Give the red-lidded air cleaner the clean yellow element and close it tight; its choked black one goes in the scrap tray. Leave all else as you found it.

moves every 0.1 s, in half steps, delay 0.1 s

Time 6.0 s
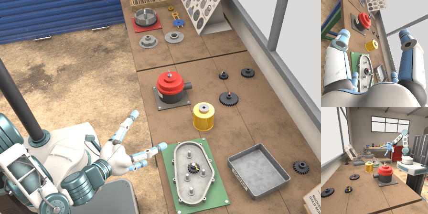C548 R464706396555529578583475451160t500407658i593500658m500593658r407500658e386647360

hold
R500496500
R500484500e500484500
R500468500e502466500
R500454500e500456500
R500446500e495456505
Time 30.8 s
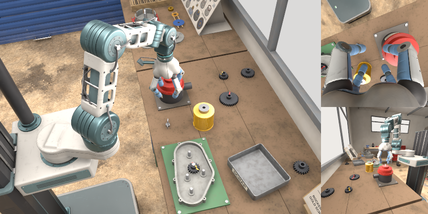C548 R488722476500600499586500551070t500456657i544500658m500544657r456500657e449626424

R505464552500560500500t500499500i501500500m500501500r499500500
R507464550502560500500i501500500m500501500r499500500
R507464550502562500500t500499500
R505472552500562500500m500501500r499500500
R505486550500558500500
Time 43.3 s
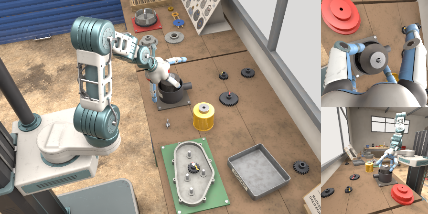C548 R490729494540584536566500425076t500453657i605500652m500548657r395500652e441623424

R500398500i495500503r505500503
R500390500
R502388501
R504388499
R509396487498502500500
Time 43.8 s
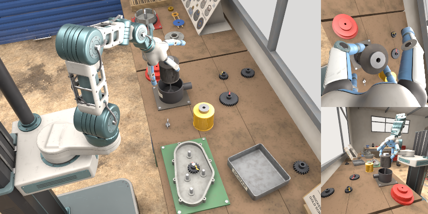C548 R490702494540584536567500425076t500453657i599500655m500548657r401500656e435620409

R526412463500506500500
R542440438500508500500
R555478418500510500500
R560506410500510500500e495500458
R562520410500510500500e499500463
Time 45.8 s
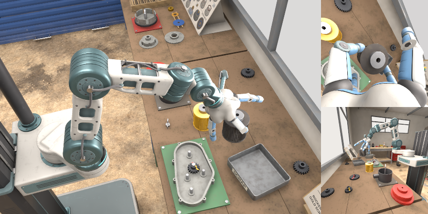C548 R548705407550584520539500408076t500453657i599500656m500548657r401500656e450625384

R553520418500510498500
R545520433500508498500
R530522455500506498500
R516520475
R506510492
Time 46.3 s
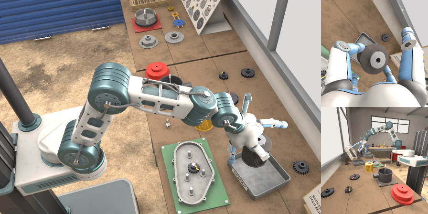C548 R559711390551584517532500405076t500453657i599500656m500548657r401500656e459630379

hold
hold
hold
hold
R500518500
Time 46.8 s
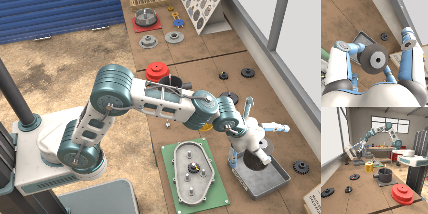C548 R560712389551584517532499405076t500453657i599500656m500548657r401500656e459631379

R502536500500502500500
R502552500
R502560500
R500562498
R500560498
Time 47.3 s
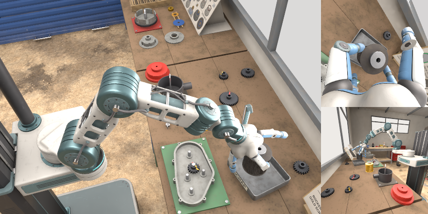C548 R560724389551584516531499405076t500453657i599500656m500548657r401500656e465634379

R498552499
R498542500
R500532500
R500524500t500512498m500480495r499500499
R500512498t500504500m500493499r499500500
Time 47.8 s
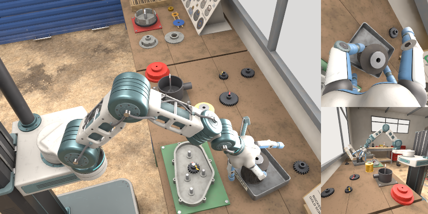C548 R560736389552584516531499405076t500453657i599500656m500548657r401500656e469638378

R498504499t500499500m500501500r500500501
Rt500497500m500503500r501500500
Rt500495500m500505500r501500500
Rt500486500i512500493m500514500r495500497
Rt500489500i515500491m500512500r486500491
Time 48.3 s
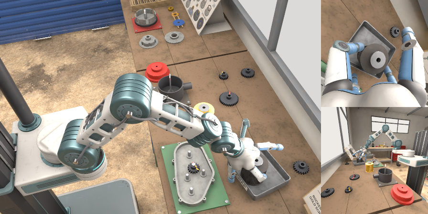C548 R560737389552584516531499405085t500448657i599500655m500552657r400500656e469638378

Rt500493500i514500491m500508500r480500486
Ri511500492r483500488
Ri509500493
Ri509500492r495500495
Rr496500496
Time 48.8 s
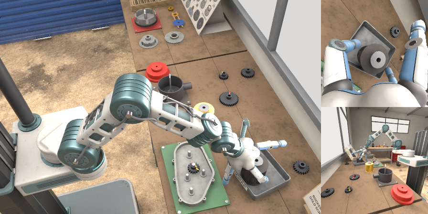C548 R560737389552584516531499405105t500438657i619500643m500562657r380500642e469638378

hold
Ri502500498
hold
R500496502r499500499
R500478502
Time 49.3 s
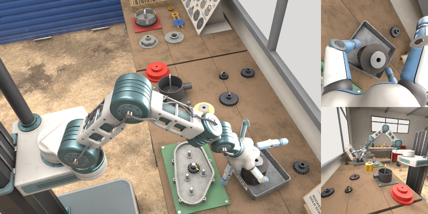C548 R560737389552584516531499405105t500438657i624500638m500562657r377500639e469638378

R497458505
R487440520
R475436541t500499500
R463452567500498502500e455470526
R452476587m500501500e459474533
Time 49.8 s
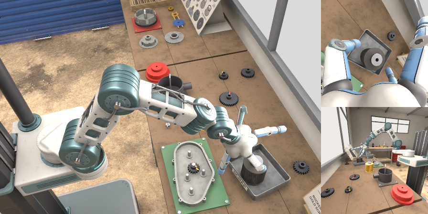C548 R555723397552584517532499405105t500438657i624500638m500562657r376500638e461631382

R447488592e462476538
R446488594499500502500e465478542
R446490594
R446490594t500499500m500501500
R446488594499498502500
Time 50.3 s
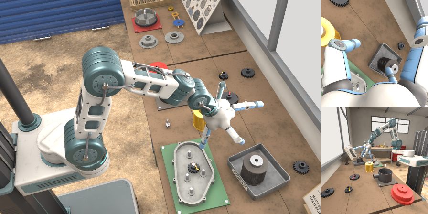C548 R541720422551585517532500405106t500437657i624500638m500563657r376500638e451625393

R448488594m500501500
R447490592
R447490590499500502500t500499500m500501500
R450490587
R456492577500498502500m500501500
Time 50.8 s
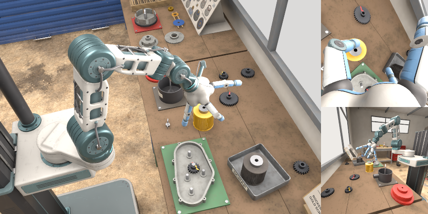C548 R527717446549585516533499405108t500436657i624500638m500564657r376500638e444622402

R468504553
R483512529
R493512512
hold
hold
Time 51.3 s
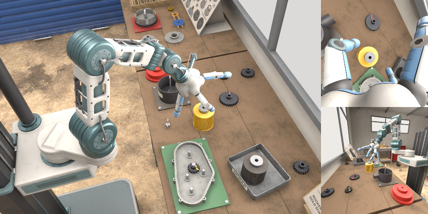C548 R522719454549586517533500406109t500436657i624500638m500564657r376500638e444622406

hold
R501518498
R500536494
R500550494
R500556494
R499556496
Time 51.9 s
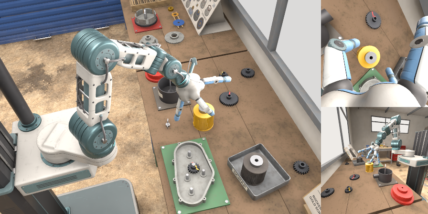C548 R522727453548586517533500406109t500436657i624500638m500564657r376500638e448624409

R500548498t500501500m500499500
R500536500t500506500i499500502m500492500r501500501
R500526500t500501500i501500500m500499500r500500499
R500514500t500507500i498500502m500490500r501500501
Rt500499500i500500499m500502500r499500499
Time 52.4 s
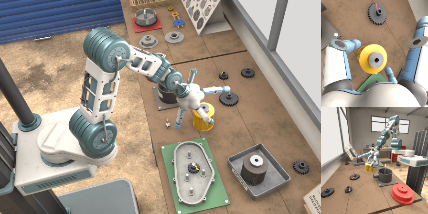C548 R522737452548586517533500406102t500439657i624500638m500560658r377500639e453627413

Rm500502500
Rt500506500i501500499m500494500
Rt500512500m500488500
Rt500512500
Rt500503500m500496499
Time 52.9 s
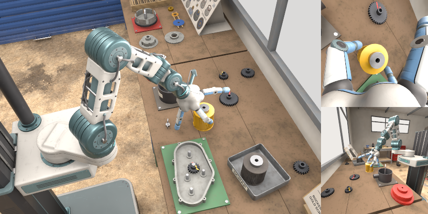C548 R522737452549586517533500406084t500448657i624500638m500552658r376500638e453627413

Rt500509498i496500504m500486497r503500502
Rt500516496i493500506m500475493r506500505
Rt500521494m500468490r507500506
Ri493500505r507500505
Rt500520495i493500505m500469490r507500505
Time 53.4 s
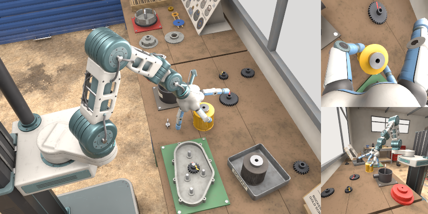C548 R522737452548586517533500406075t500453656i618500644m500547657r382500643e453627413

Ri493500505r507500505
Rt500519496i493500505m500470491r507500505
R500496500t500518496i493500505m500471491r507500505
R498476500i493500504r507500504
R495454505t500517496i493500504m500472492r507500504
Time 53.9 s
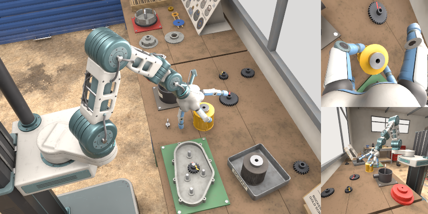C548 R522737452548586517533500406075t500453656i607500651m500548657r392500650e452626413

R480440526500494500500i494500503m500473492r508500504
R463434549498488500500t500516496i494500503r507500504
R452432564498482500500
R445434570500480502500
R444436572500480502500
